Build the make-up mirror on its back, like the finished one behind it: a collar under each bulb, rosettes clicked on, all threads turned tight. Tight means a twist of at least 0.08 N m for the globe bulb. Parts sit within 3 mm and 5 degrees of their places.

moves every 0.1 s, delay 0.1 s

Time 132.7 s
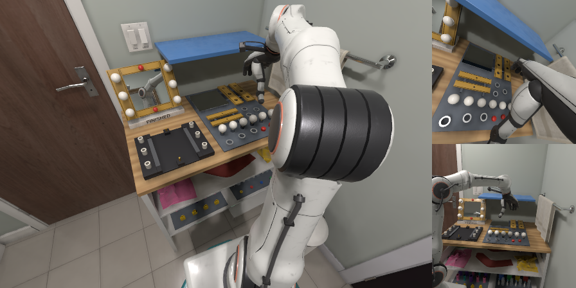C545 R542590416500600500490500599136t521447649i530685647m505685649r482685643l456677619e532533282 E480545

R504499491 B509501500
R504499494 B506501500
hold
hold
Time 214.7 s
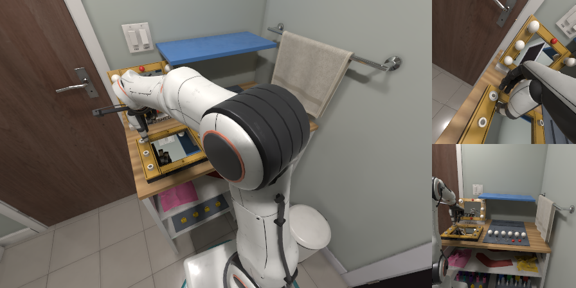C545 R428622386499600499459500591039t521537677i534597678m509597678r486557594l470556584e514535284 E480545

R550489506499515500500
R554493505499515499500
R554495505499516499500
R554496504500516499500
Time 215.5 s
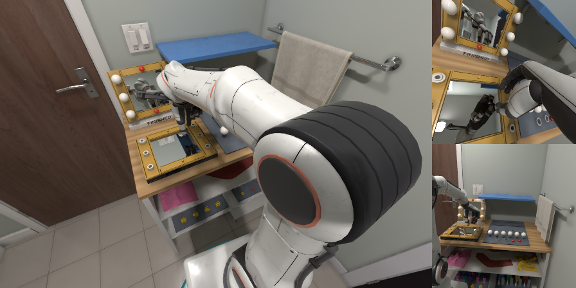C545 R476617390497600499508501600039t521537677i534597678m509597678r486557594l469555585e528532268 E480545

R554499502500516498500
R554499501500516498500
R555500501500516497500
R555500501500516497500
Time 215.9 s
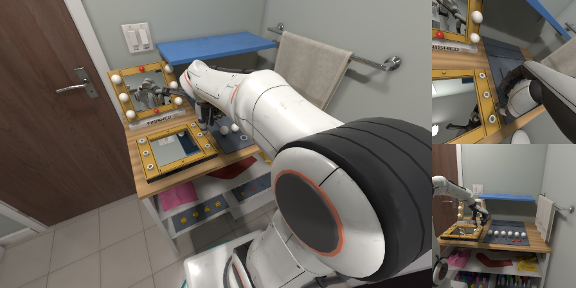C545 R499617391498600500531501595039t521537677i534597678m509597678r486557594l469555585e531532263 E480545

R554503501500516498500
R554506501500517498500
R552509502500517497500
R544514504500516498500
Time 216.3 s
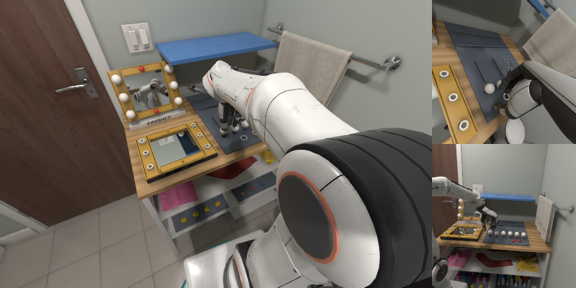C545 R522619392499600500554501584039t521537677i534597678m509597678r486557594l469555585e530532263 E480545

R536518506500514498500
R525520506499511498500
R515519506499509499500
R508515504500506499500
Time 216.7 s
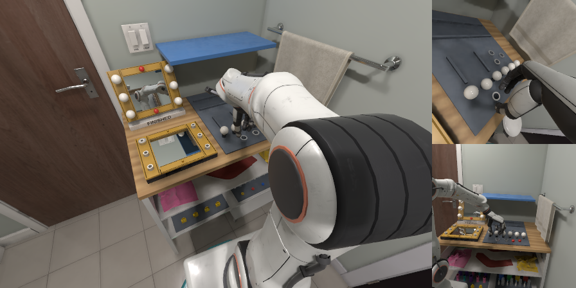C545 R533626394499600499567501574039t521537677i534597678m509597678r486557594l469555585e529532267 E480545

R504510502500503499500
hold
R500501500500501500500
hold
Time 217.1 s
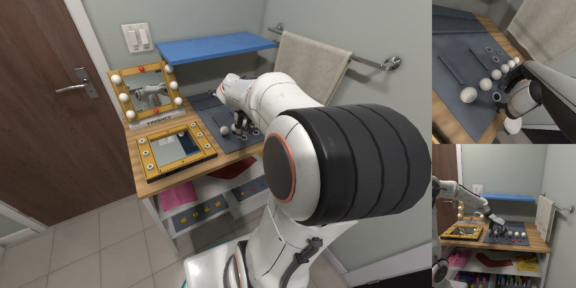C545 R535630395499600499570501571039t521537677i534597678m509597678r486557594l469555585e529532272 E480545

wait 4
R500500499
hold
R500500500
R500500500
hold
R500499499500501500500
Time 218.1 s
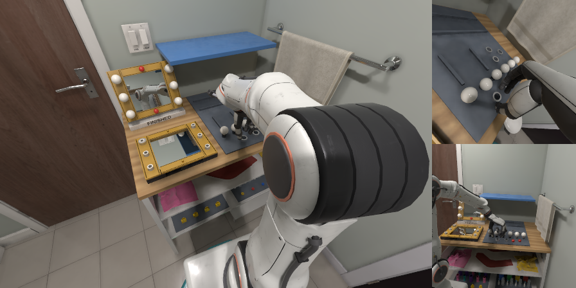C545 R535630395499600499571501571039t521537677i534597678m509597678r486557594l469555585e529532272 E480545

R501499501500505500500
R501500502500509500500
R501500503500513500500
R501499503500516500500
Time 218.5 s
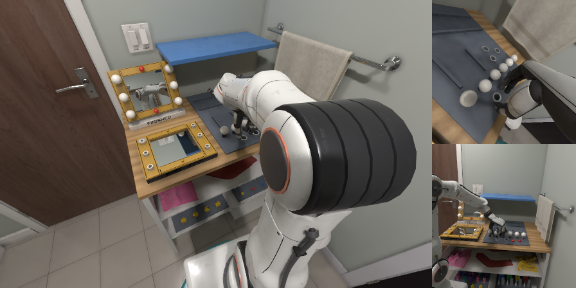C545 R535630396499600500579501561039t521537677i534597678m509597678r486557594l469555585e528532275 E480545

R501500503500515499500
R500500502500513499500
R500500502500510500500
R500501501499507500500
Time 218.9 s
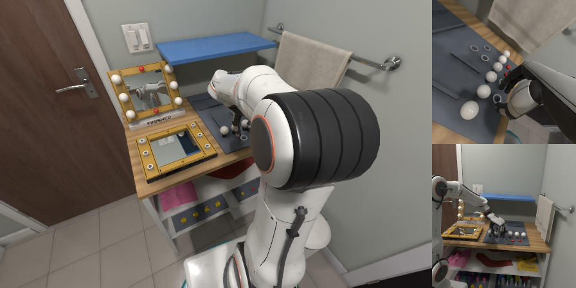C545 R535630397499600500589501545039t521537677i534597678m509597678r486557594l469555585e527533281 E480545

R500500500499505500500
R500500500500503500500
hold
R501500499500501500500
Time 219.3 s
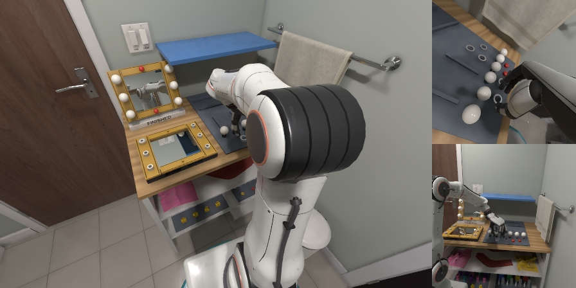C545 R535631398499600500592501539039t521537677i534597678m509597678r486557594l469555585e526534284 E480545

hold
hold
hold
R500507500
R500514499
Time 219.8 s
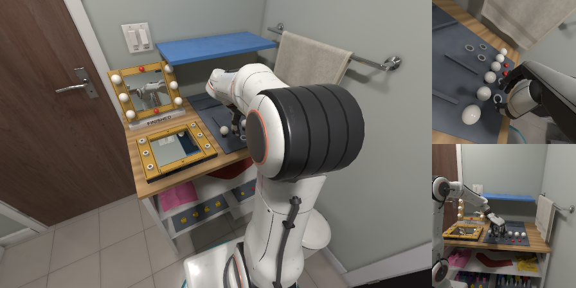C545 R535631397499600500592501538039t521537677i534597678m509597678r486557594l469555585e526534284 E480545

R501515499
R501511499
R500508499
R500507499
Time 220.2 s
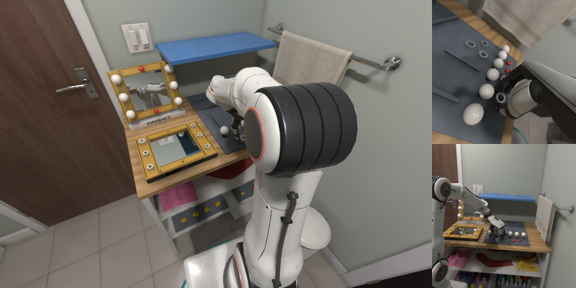C545 R535637397499600499592501538039t521537677i534597678m509597678r486557594l469555585e526534286 E480545

hold
Rt501499500
hold
Rt501506500i500496500m500495500
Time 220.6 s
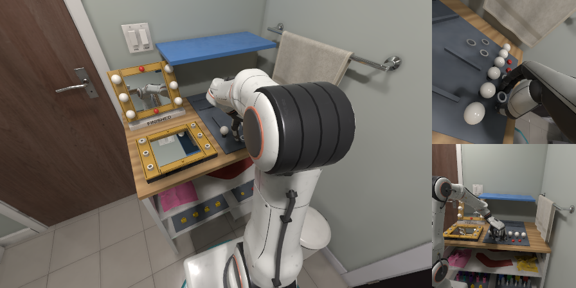C545 R535638397499600500592501538039t521536677i534597678m509597678r486557594l469555585e526534287 E480545

hold
R500502499t500507500i500495500m500495500
Rt500507499i500495500m500495500
Ri500495500
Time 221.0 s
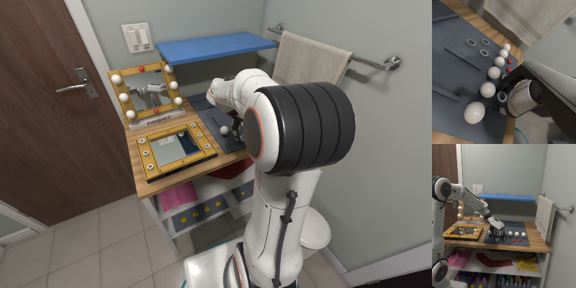C545 R535638397499600500592501539032t521538678i534592678m509592678r486557594l469555585e526534286 E480545

Rt501507498i500499499m500498499
Rt501511498i499498499m500498499r500500497l501501497
Rt501512497i499497499m500497498r500500496l501501496
R501499500r500500496
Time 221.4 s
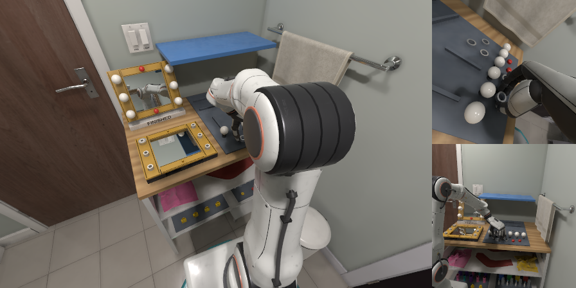C545 R535638397498600500592502538027t521541677i533589677m509589678r486557592l470556583e526534286 E480545

R502495500m500496499r500500496l501501496
R500491498500499499500r500500496
R498489495500497500500t501508498r500501496l501501497
R494488490500494500500r500501496l500501497
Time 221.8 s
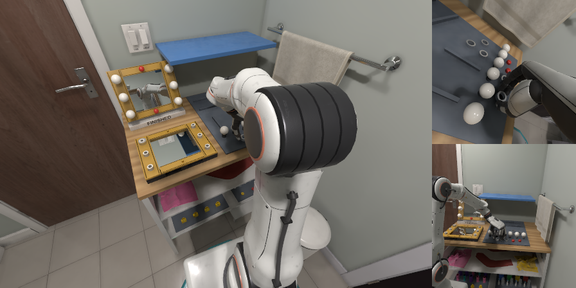C545 R535636397499600499592501539025t521543676i533590678m509590678r486557587l470557579e526534285 E480545

R489485486500492500500
R480482483500489500500t500508498r500501496l500501497
R469481481500485500500
R461482479499483500500r499501497l500501497
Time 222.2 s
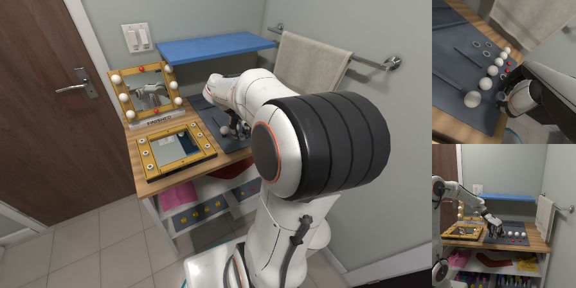C545 R528629391500600500585501552025t521543676i533590678m509590678r486558582l470558575e528532273 E480545

R456483480499482501500
R453487484499481501500r499502498
R452490487498481502500
R451493490498481502500
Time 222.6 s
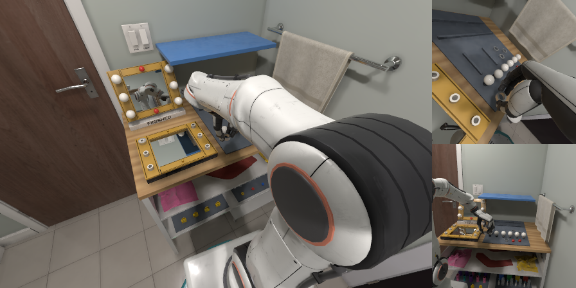C545 R509623383501600499567501574025t521543676i533590678m509590678r485560580l469559572e531532264 E480545

R449493491499481502500
R449495491499482502500
R449496492500481502500
R449497492500481502500
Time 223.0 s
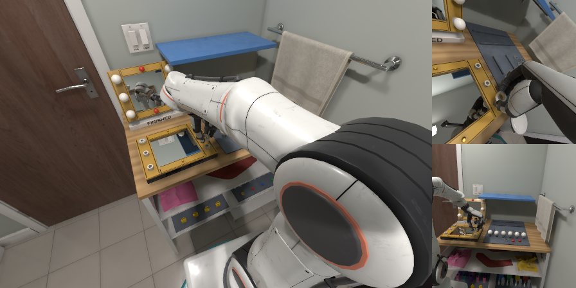C545 R489620379500600498547502588025t521543676i533590678m509590678r485560580l469559572e531532264 E480545

R449497491499481503500
R448497491499481503500
R449497491500481502500
R449498490501481502500
